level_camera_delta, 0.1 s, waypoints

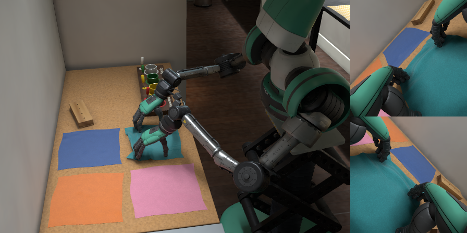R -115 948 1333, 0 100 0, -92 0 -39, 80, tips 15 0 124, 21 94 126, 4 94 125, -12 95 121, -28 96 107. L -97 948 1161, 1 100 -1, 100 -1 -10, 80, tips 15 0 124, 21 -94 125, 4 -94 125, -13 -95 121, -28 -95 107. Base. Camera 1763, -1 56 83, 100 1 0

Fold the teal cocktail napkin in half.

R500505500500500500501t500500501i500500500m500500500r500500500l500500500 L500504500500500500501t500500500i500500500m500500500r500499500l500500500 B500501500
